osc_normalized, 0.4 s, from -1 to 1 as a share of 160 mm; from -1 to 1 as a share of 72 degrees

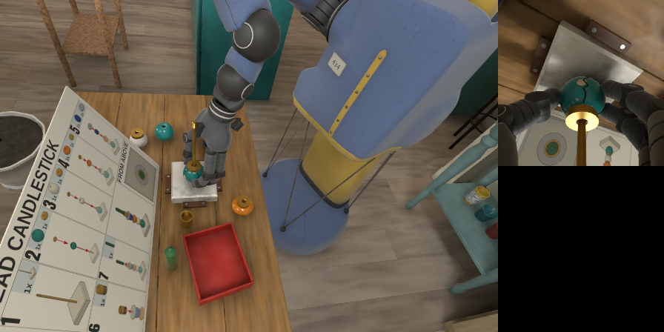R 660 12 61, 34 0 -94, 0 100 0, 46, tips 0 -35 176, 15 33 178, -15 34 178. Camera 862 399 663, -44 -44 -79, -82 54 16

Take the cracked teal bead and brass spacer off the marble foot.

[0.001, -0.003, 0.112, 0.000, 0.000, 0.000, 0.59, 0.000, 0.007, 0.005, 0.000, -0.010, -0.001, 0.000, -0.016, 0.000]
